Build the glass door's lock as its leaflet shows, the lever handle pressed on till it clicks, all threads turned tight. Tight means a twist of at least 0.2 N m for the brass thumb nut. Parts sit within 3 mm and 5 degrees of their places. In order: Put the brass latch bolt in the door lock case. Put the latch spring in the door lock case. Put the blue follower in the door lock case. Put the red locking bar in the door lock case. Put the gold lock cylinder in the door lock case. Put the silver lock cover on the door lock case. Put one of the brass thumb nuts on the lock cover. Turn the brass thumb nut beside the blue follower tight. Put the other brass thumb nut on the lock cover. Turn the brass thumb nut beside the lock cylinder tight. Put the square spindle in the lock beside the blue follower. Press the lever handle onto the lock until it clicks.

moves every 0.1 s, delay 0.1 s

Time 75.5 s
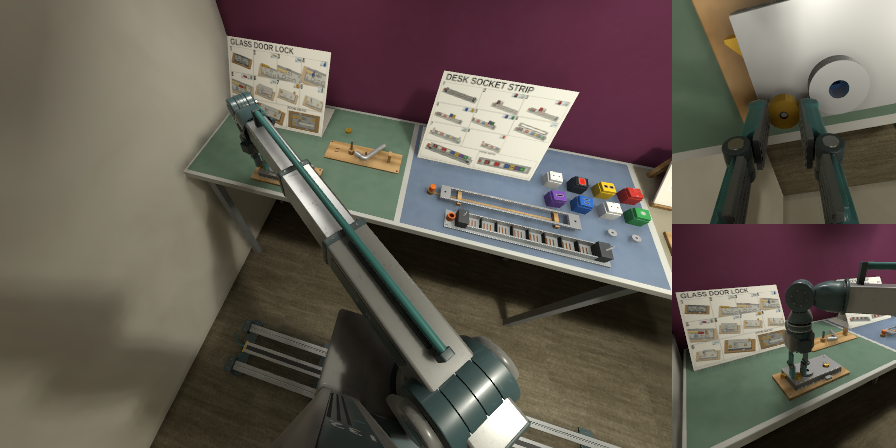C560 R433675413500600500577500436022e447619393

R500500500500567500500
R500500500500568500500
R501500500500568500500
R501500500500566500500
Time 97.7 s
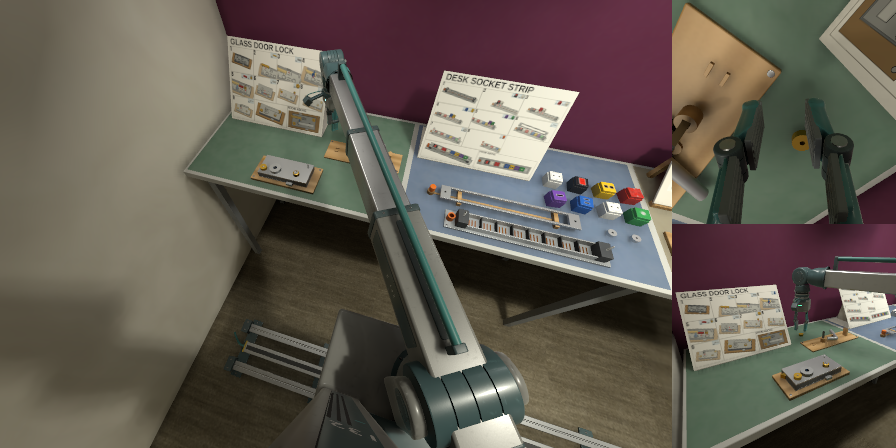C560 R501670465500600500454500589031e506614441

R541504530500481500500
R529507521500486500500
R515510511
R506510504
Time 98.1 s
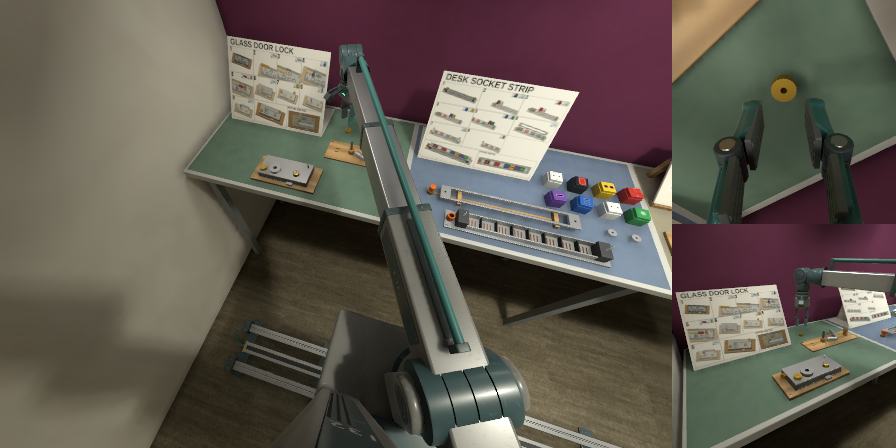C560 R512672473500600500438500579031e516615448

hold
R500503500
hold
hold
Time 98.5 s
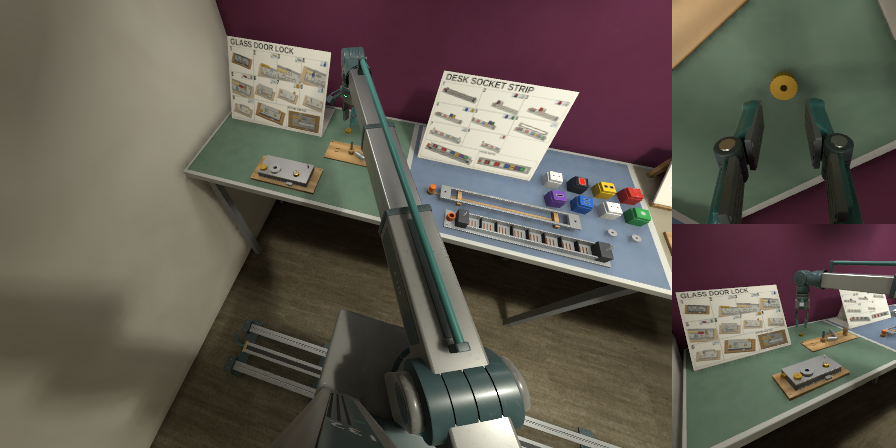C560 R513674474500600500437500578031e517618449

hold
R499507500500500500506
R499515500
R499524499
R500528499
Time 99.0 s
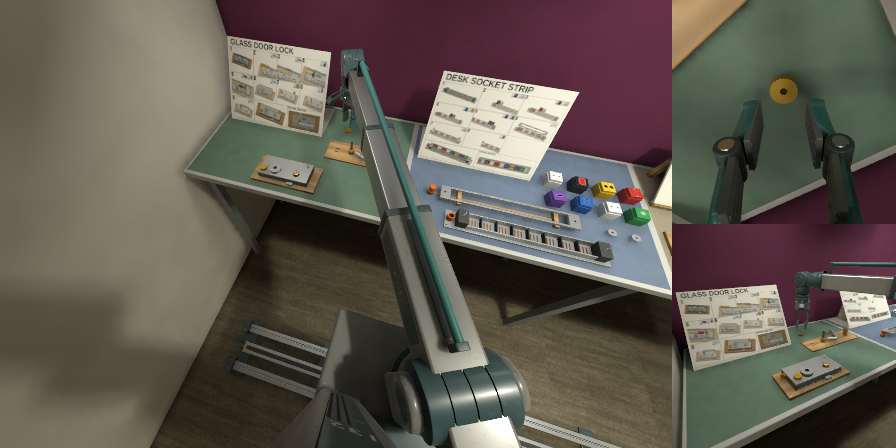C560 R513677474500600500438500578035e517620449

R500525499
R500518500
R500509501
R500504500
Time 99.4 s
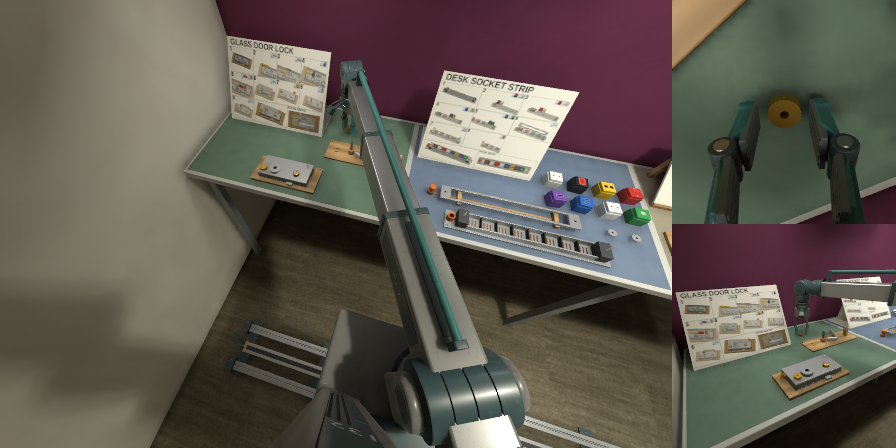C560 R513685474500600500438500578037e517628449

hold
hold
hold
R500500500500500500463
hold
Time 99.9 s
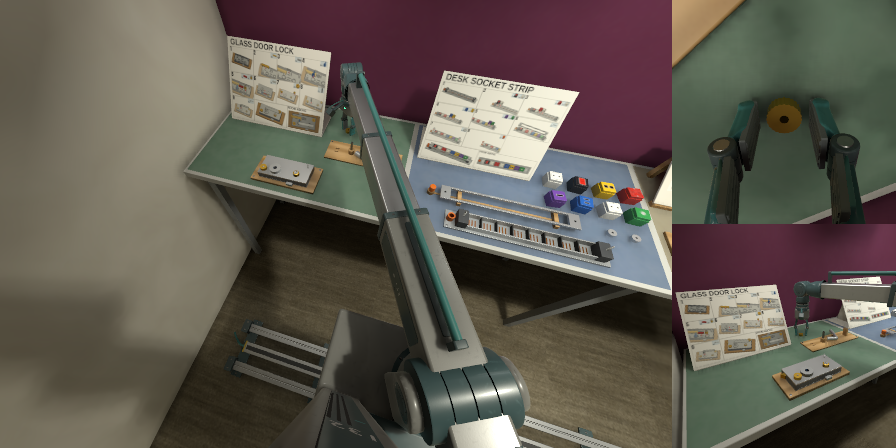C560 R513686474500600500438500578037e517629449

hold
hold
hold
hold
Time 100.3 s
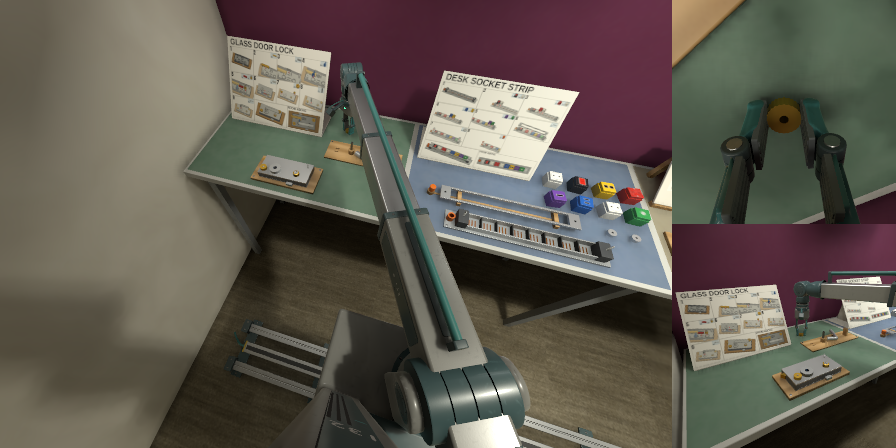C560 R513686474500600500438500578023e517629449

R500495500
R500487500
R498473498500499500500
R495458493500497500500
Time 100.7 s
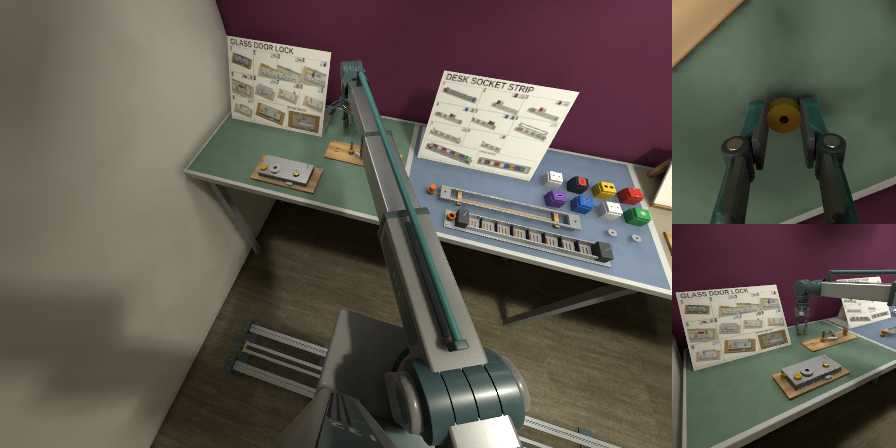C560 R513682474500600500437500578023e517625449

R488451482500491500500
R478456467500483500500
R469469453500476500500
R464484445500472500500
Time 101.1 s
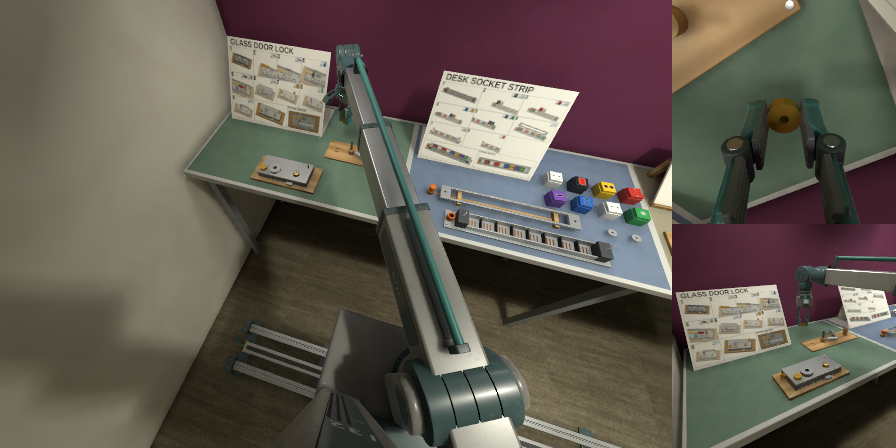C560 R508668466500600500427500569023e513614444

R461494441500470500500
R461499440500470500500
R460500440500470500500
R460500440500470500500
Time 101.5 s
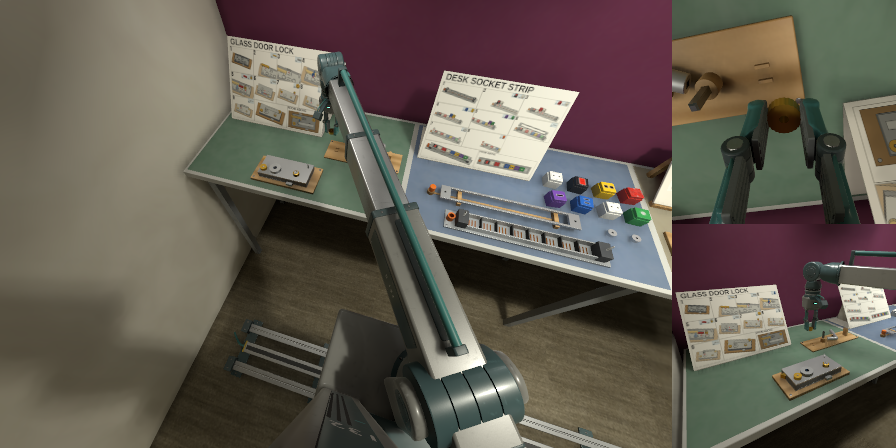C560 R494665445500600501408500538023e502610423

R460501440499469500500
R461502441499470500500
R465506448499473500500
R473511459500479500500
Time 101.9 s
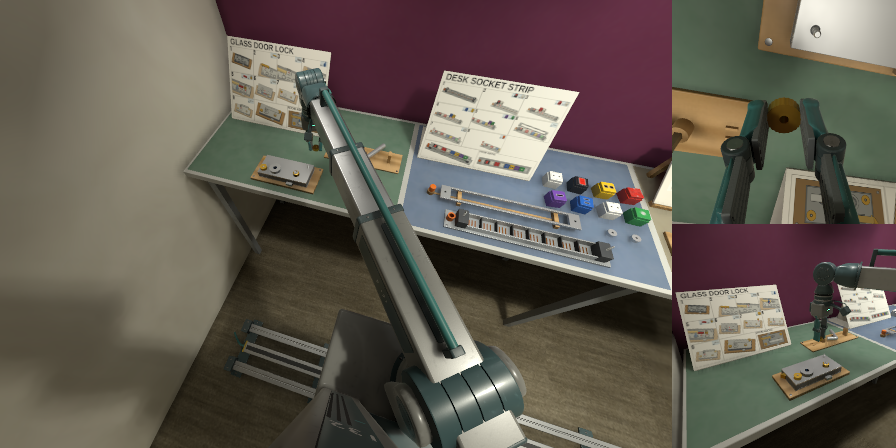C560 R480666424500600500400500501023e490610403

R483515474500487501500
R492514487
R497510496
R499505499500499500500
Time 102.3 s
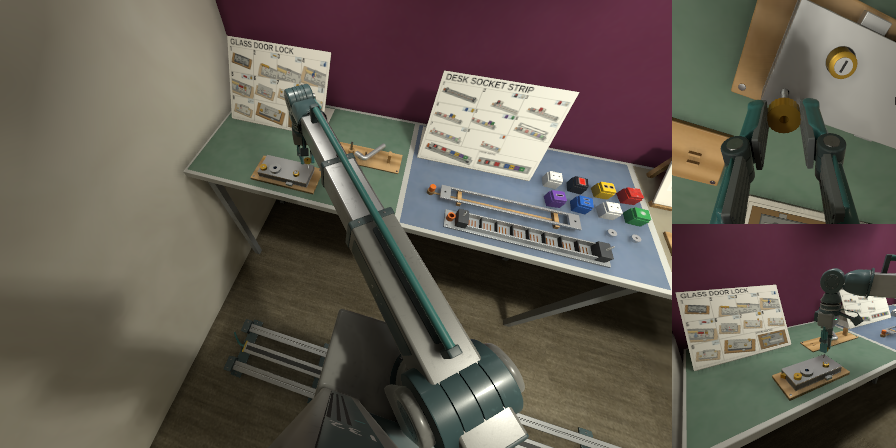C560 R474671415500600500401500486023e484614392

R500502500
hold
hold
R500501500
R500502500
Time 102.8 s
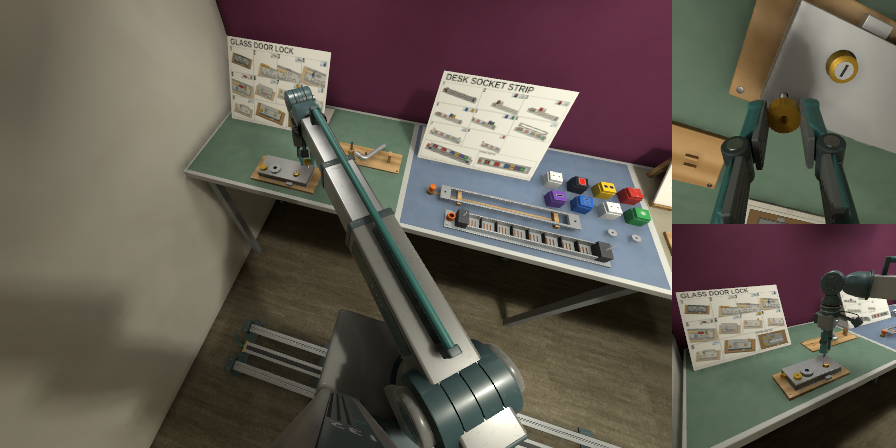C560 R474672415500600500401500485023e484616392

R500505500
R501507500
R501508500
R500508500
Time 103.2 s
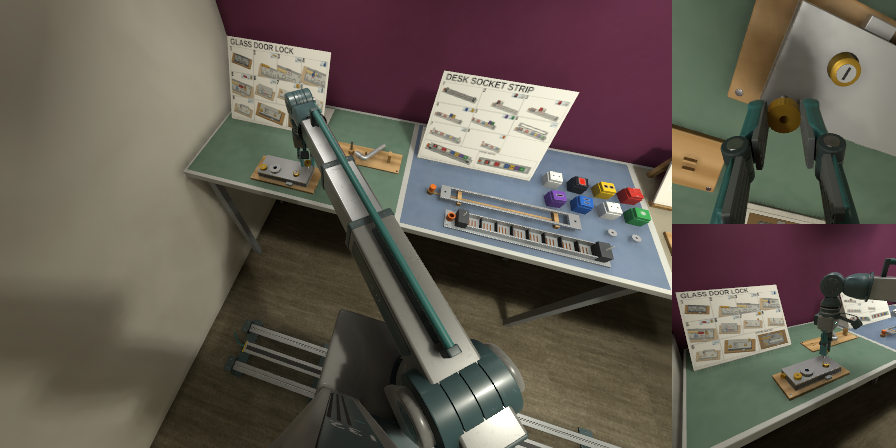C560 R474674415500600500401500485023e484617392

R500507500
R500506500500502500500
R500504500500508500500
R500501500500518500500
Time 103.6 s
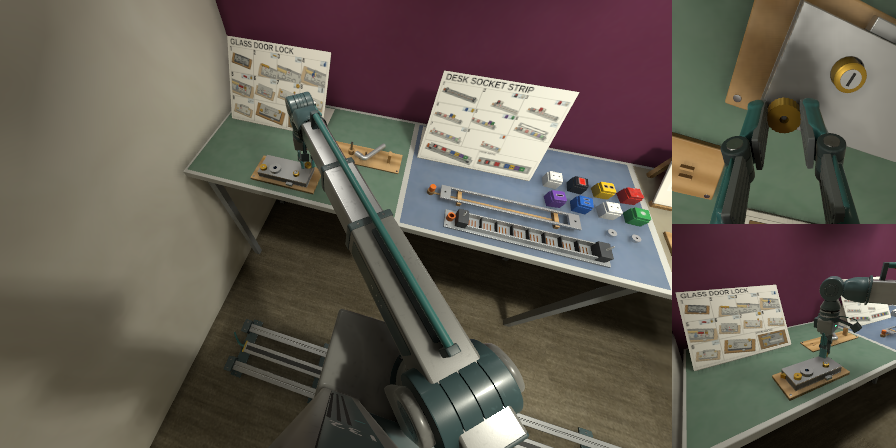C560 R474676415500600500401500488023e484619392

R500501500500535500500
R500501500500552500500
R500501500500562500500
R500501500500566500500
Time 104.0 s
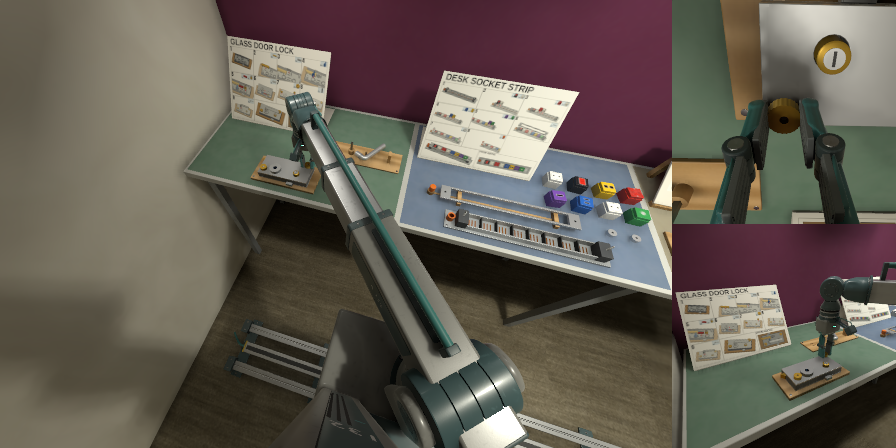C560 R474676415500600500409500541022e484619392

R500501501500567500500
R500501500500568500500
R500501500500568500500
R501501500500568500500
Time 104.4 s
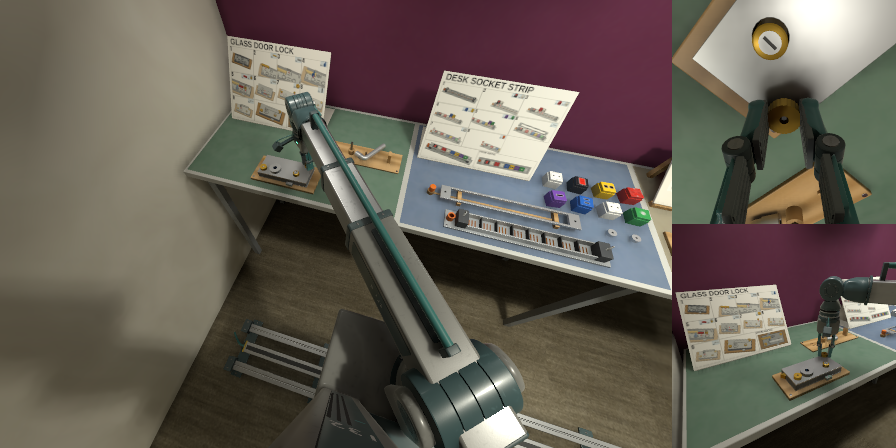C560 R474676415500600501468500595022e483619392

R501501500500568500500
R501501500500568500500
R501501500500567500500
R501501500500567500500
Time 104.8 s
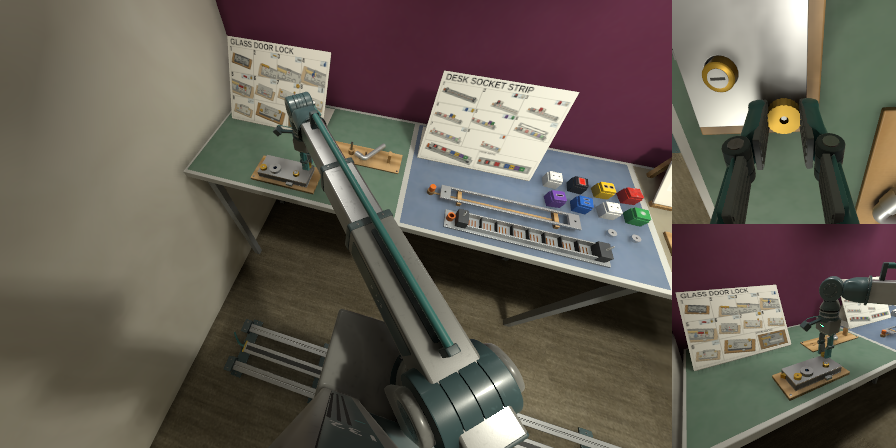C560 R474676415500600500548500588022e483619392

R501501500500568500500
R501501500500568500500
R501501499500568500500
R501501499500567500500
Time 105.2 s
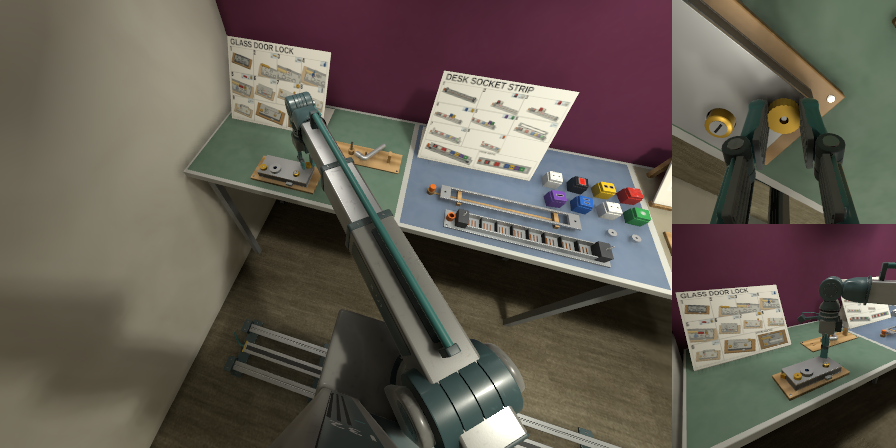C560 R474676415500600500597500525022e483619392

R500501499500567500500
R500501499500568500500
R500501499500568500500
R500501499500568500500
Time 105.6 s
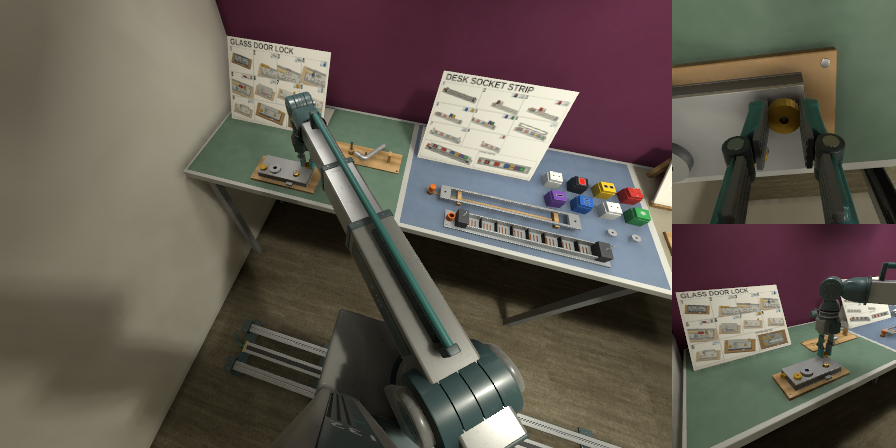C560 R474676415500600500589500455022e483619392

R500501499500568500500
R500501499500567500500
R500501499500567500500
R500501499500567500500
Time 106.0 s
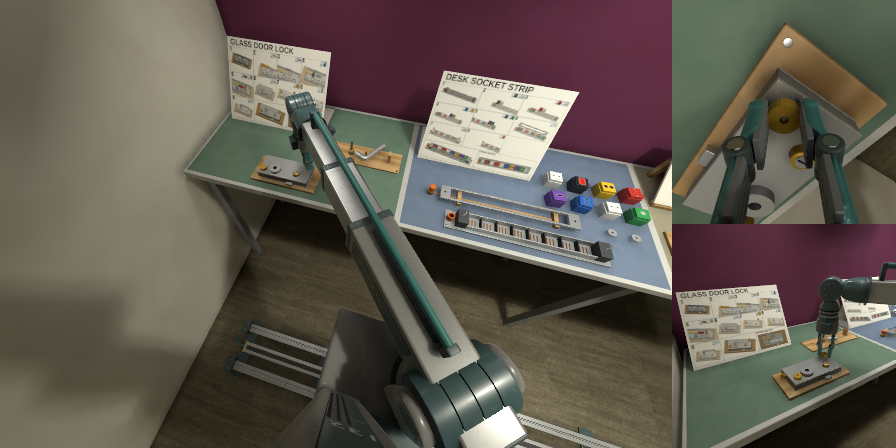C560 R474676415500600500528500404022e484619392

R500500500500568500500
R499500500500567500500
R499500500500561500500
R499500500501551500500
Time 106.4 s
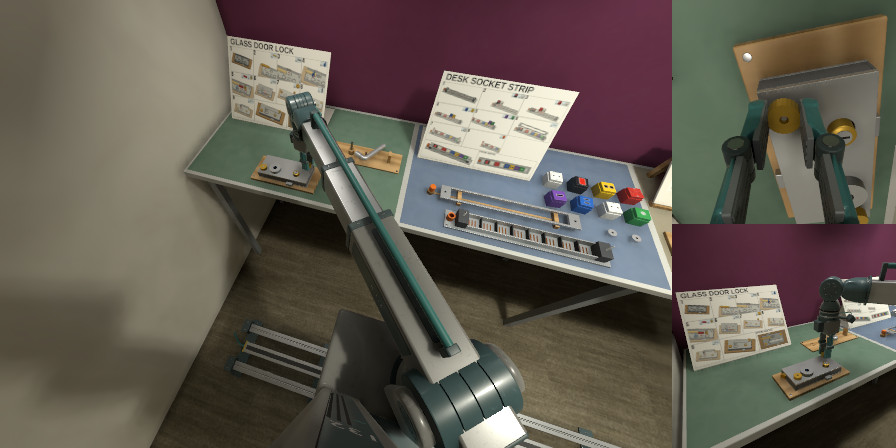C560 R474676415500600500441500419022e484619392

R500500500500533500500
hold
hold
hold
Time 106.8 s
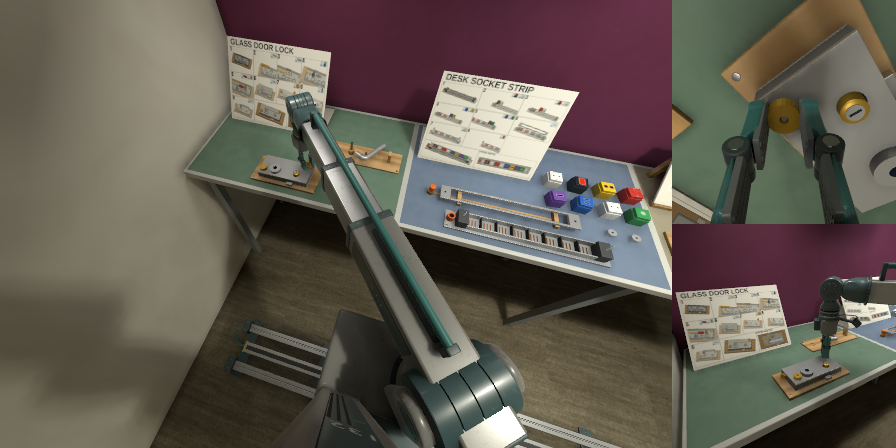C560 R474676415500600500420500439022e484619392

hold
R500500500500497500510
R500500500500493500509
R500500500500482500500
R500500500500469500500
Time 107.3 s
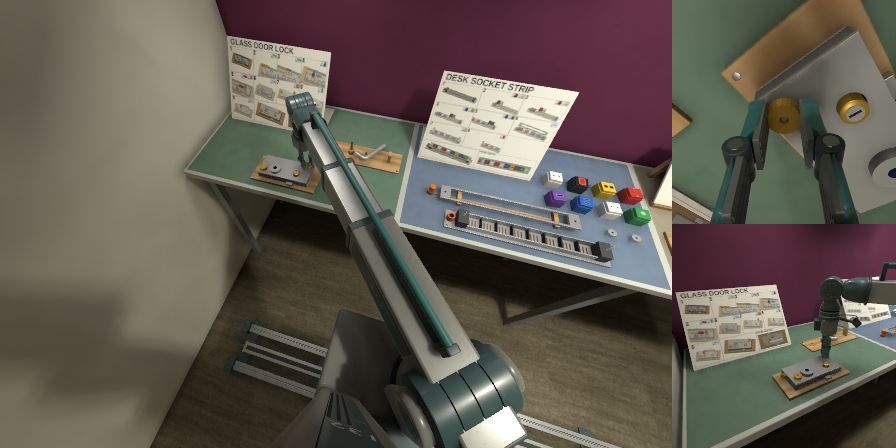C560 R474676415500600500422500437025e484619392

R500500500500454500500
R500500500500443500500
R500500500500436500500
R500500500500434500500
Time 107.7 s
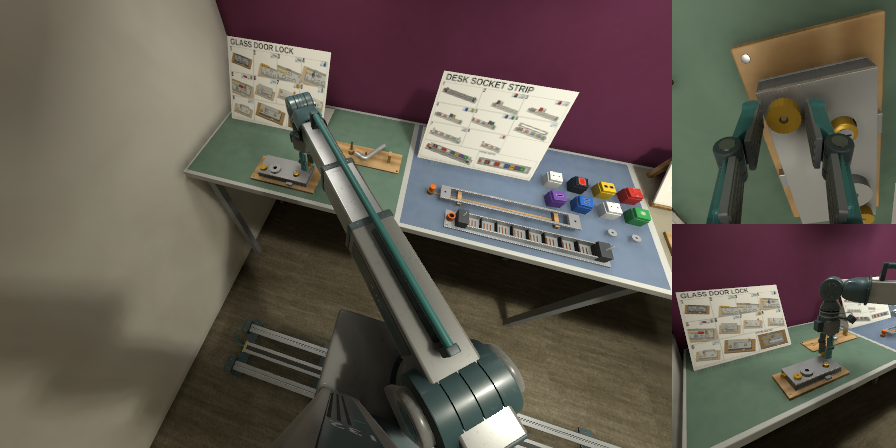C560 R474676415500600500471500404031e484619392

R500500500500433500500
R500500500500433500500
R500500500500433500500
R500500500500433500500
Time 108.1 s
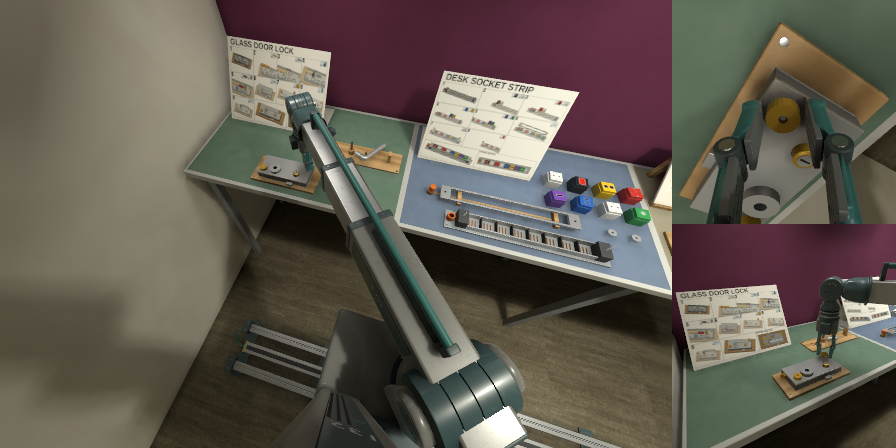C560 R474676415500600500541500409031e484619392

R500500500500433500500
R500500500500433500500
R500500500500433500500
R500500500500433500500
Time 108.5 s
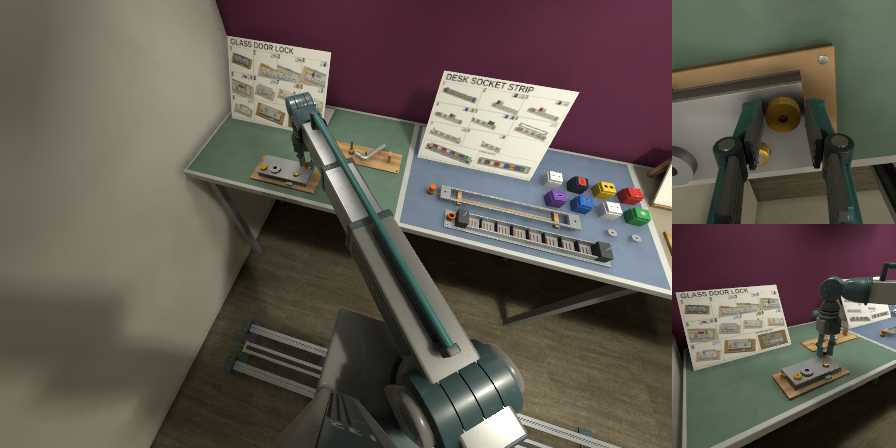C560 R474676415500600500595500469031e484619392

R500500500500433500500
R500500500500433500500
R500500500500433500500
R500500500500433499500
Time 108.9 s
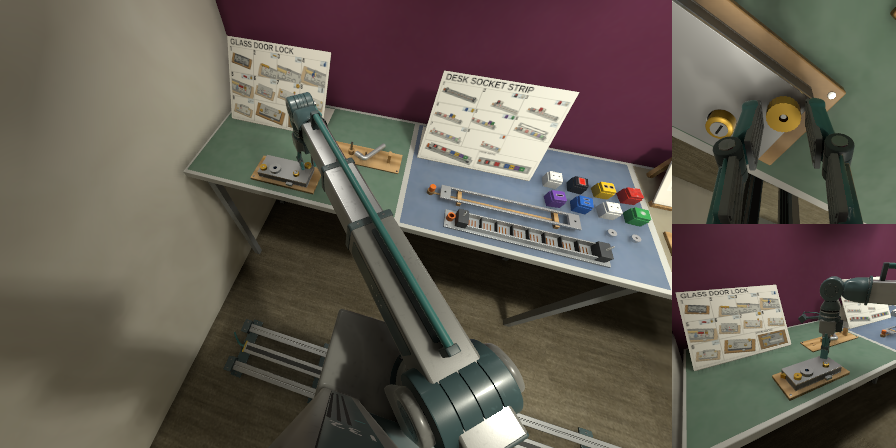C560 R474676415500600500587500548031e484619392

R500500500500433499500
R499500500500433500500
R500500500500433500500
R500500500500434500500
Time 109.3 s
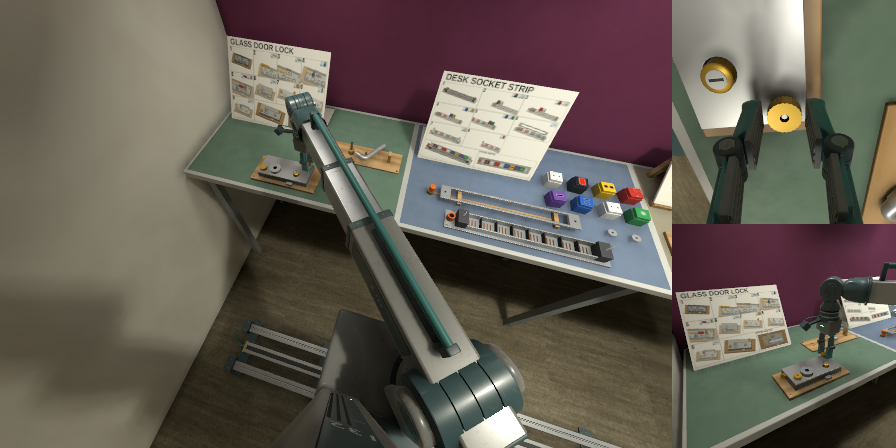C560 R474676415500600500524500597031e484619392

R500500500500440500500
R500500500500449500500
R500500500500467500500
R500500500500484500500
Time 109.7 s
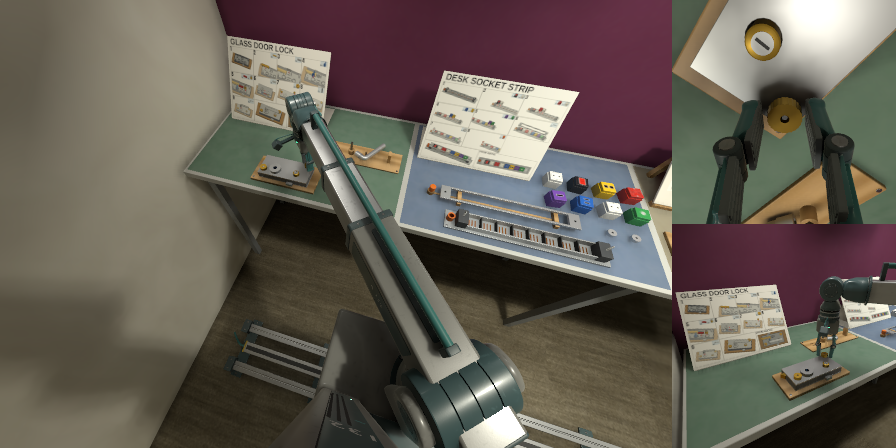C560 R474676415500600500451500587031e484619392

hold
hold
hold
R500500500500501500469
R500500500500504500500
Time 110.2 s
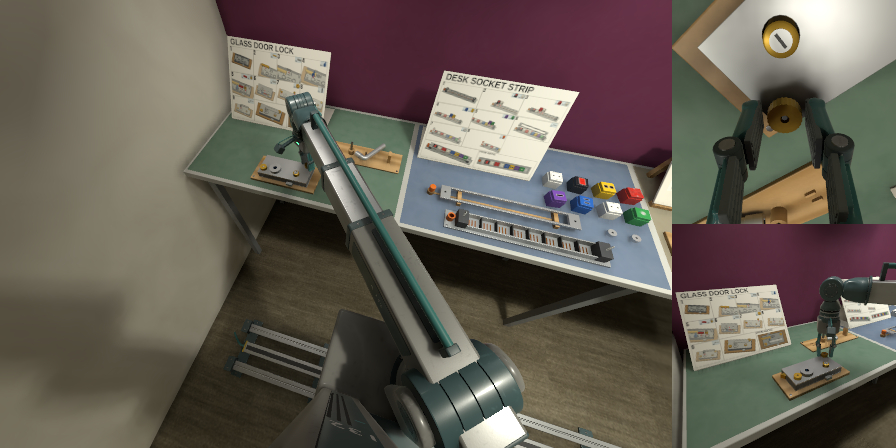C560 R474676415500600500440500580031e484619392

R500500500500513500500
R500500500500525500500
R500500500500542500500
R500500500500556500500
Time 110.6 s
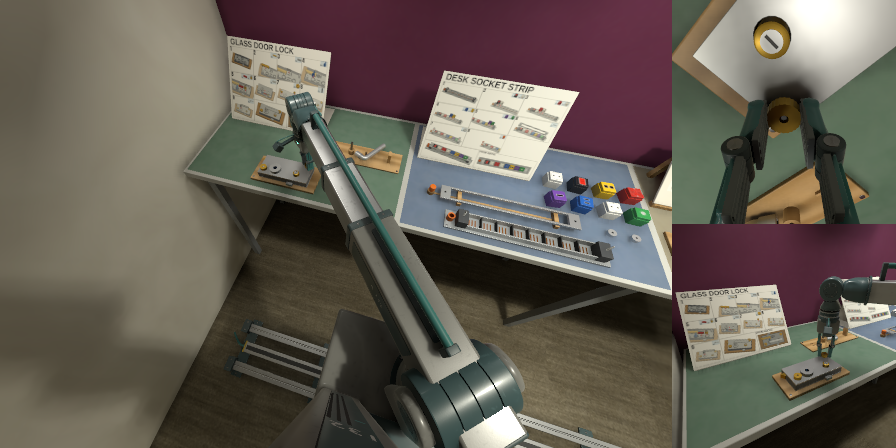C560 R474676415500600500451500587023e484619392

R500500500500565500500
R500500500500568500500
R500500500500568500500
R500500500500568500500
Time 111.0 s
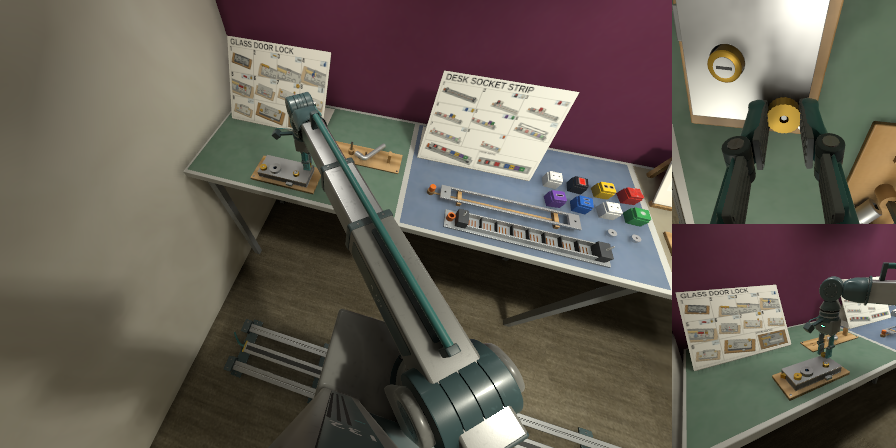C560 R474676415500600500533500594022e484619392

R500500500500568500500
R500500500500568500500
R500500500500568500500
R500500500500568500500
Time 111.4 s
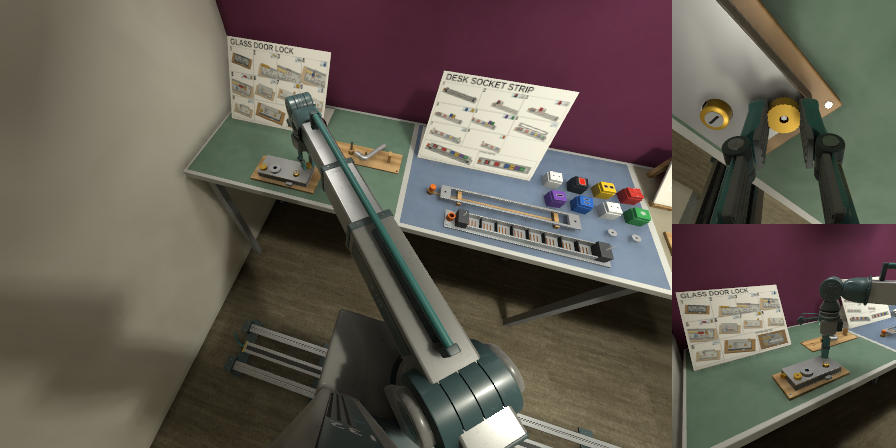C560 R474676415500600500587500548022e484619392

R500500500500568500500
R500500500500568500500
R500500500500568500500
R500500500500569500500
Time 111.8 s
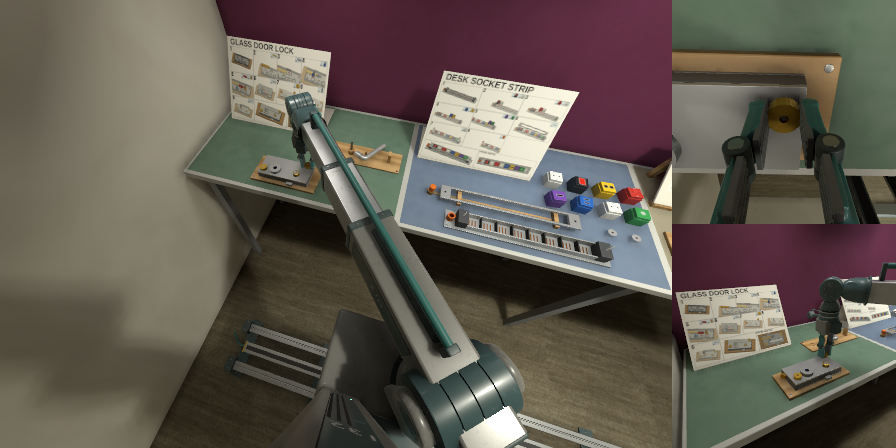C560 R474676415500600500591500458022e484620392

R500500500500569500500
R500500500500568500500
R500500500500568500500
R500500500500568500500
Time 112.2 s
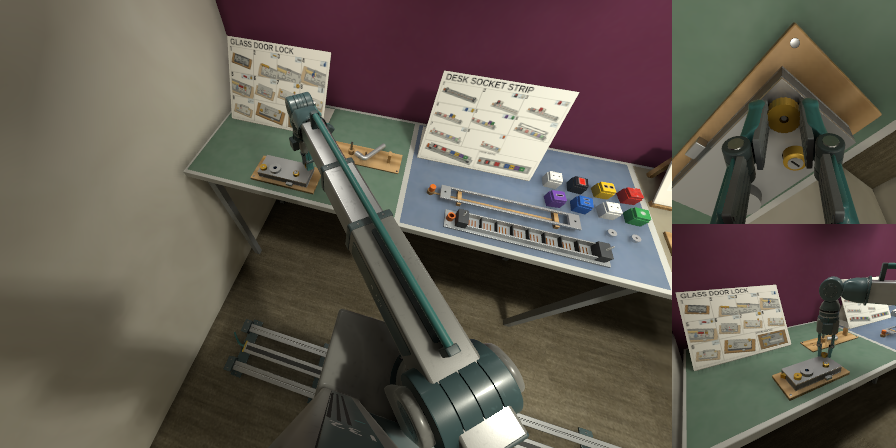C560 R474676415500600500529500404022e484620392

R500500500500568500500
R500500500500567500500
R500500500500561500500
R500500500500552500500
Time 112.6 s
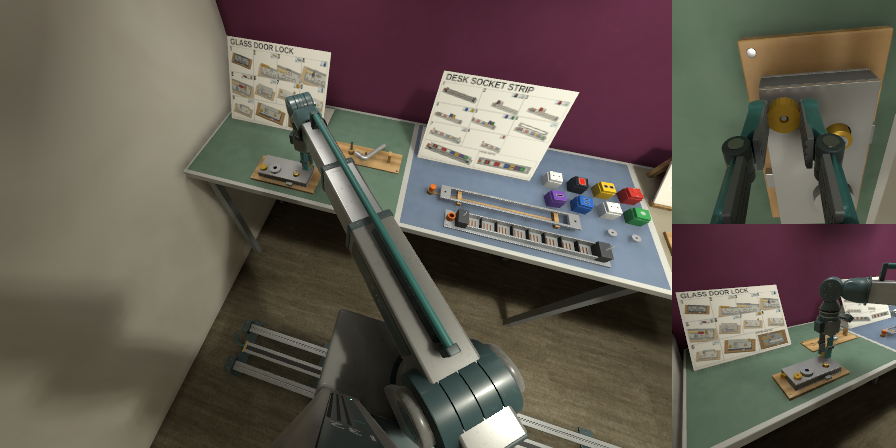C560 R474676415500600500449500414022e484620392

R500500500500534500500
hold
hold
hold
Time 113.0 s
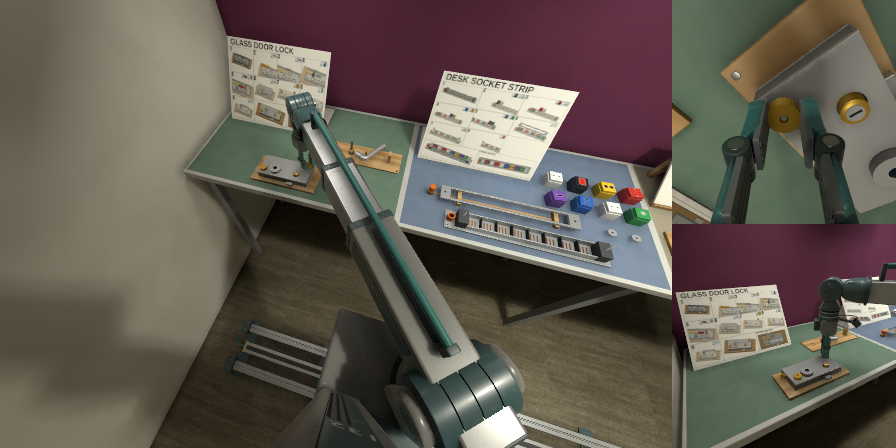C560 R474676415500600500421500439022e484620392

hold
R500500500500497500510
R500500500500493500509
R500500500500482500500
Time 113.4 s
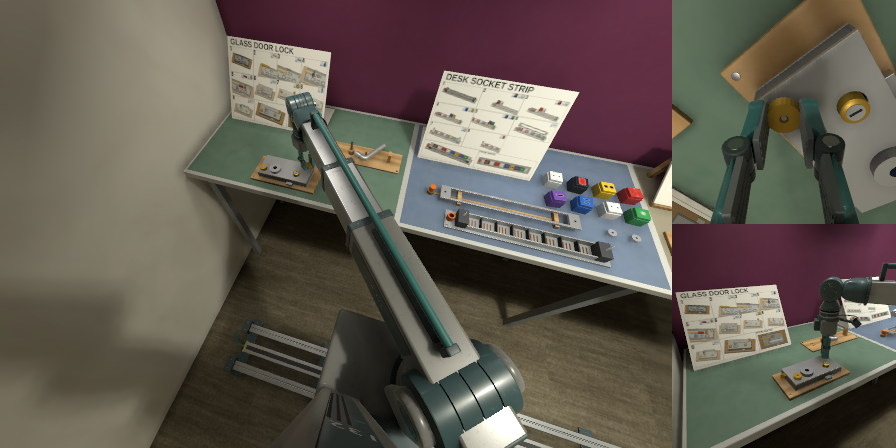C560 R474676415500600500422500437028e484620392

R500500500500469500500
R500500500500454500500
R500500500500443500500
R500500500500436500500
